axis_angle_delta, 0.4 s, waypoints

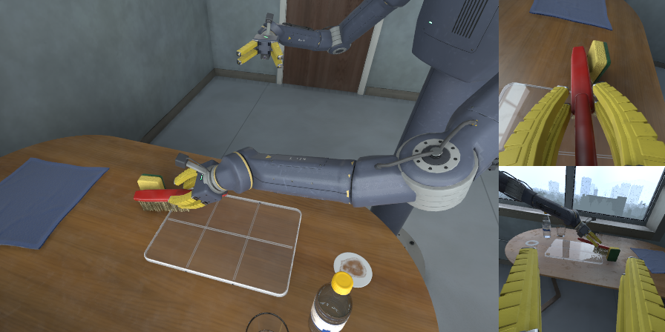R 528 -286 276, 45 89 -7, 89 -45 2, 110. L 852 80 96, 68 -43 -59, -34 -90 27, 33. Camera 769 613 650, -15 -72 -68, -97 24 -3

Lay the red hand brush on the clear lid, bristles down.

right position: 0.0 0.0 0.0; gripper: 11.0
left position: -3.0 -3.4 0.0; rotation: -0.79 -0.47 -0.40 0.4; gripper: 0.0
